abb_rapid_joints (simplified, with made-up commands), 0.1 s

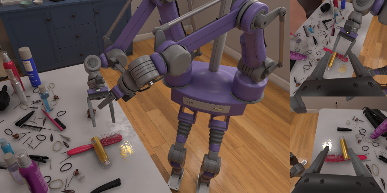R joints 44 17 136 53 79 91, 395 -364 126, 58 44 -69, 60 -80 1, 65. L joints -37 30 95 35 70 102, 403 -329 251, -17 -64 -75, -97 26 0, 60. Torso joints 265. Camera 951 10 767, -74 -27 -62, -34 94 0
T_ROB_R: MoveAbsJ [43.6,17.0,135.7,53.0,79.0,91.2], v10, fine, tool0;
T_ROB_R: g_MoveTo 65.1;
T_ROB_L: MoveAbsJ [-37.2,29.8,95.4,35.0,69.9,102.5], v10, fine, tool0;
T_ROB_L: g_MoveTo 60.0;
Set_torso [265.1];

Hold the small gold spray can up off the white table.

T_ROB_R: g_MoveTo 79.7;
